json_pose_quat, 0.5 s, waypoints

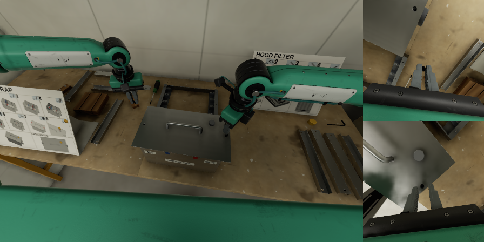R 421 -149 211, 1 0 -100, 74 -67 1, 23. L 552 229 194, 0 0 -100, -19 98 0, 8. Base. Head 3 53. Camera 129 5 634, 59 3 -80, 5 -100 0
{"right": {"position": [0.421, -0.149, 0.211], "rotation": [0.004, 0.914, 0.406, 0.004], "gripper": 0.023}, "left": {"position": [0.552, 0.229, 0.194], "rotation": [0.002, -0.095, 0.996, -0.001], "gripper": 0.008}, "base": [0.000, 0.000, 0.000], "head": [0.052, 0.931]}

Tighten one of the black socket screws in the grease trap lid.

{"right": {"position": [0.415, -0.146, 0.211], "rotation": [0.002, 0.911, 0.412, 0.001]}, "left": {"position": [0.455, 0.170, 0.211], "rotation": [-0.003, -0.423, 0.906, 0.002], "gripper": 0.000}}
